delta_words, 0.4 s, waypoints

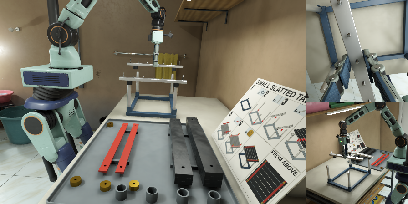R 19 96 1168, -1 100 0, 8 0 -100, 27. Base. Camera 362, 1 28 96, 100 -5 0

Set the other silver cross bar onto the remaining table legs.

R right 5 down 14 away 103 cw 7 tipright 1 close 11 B500500500
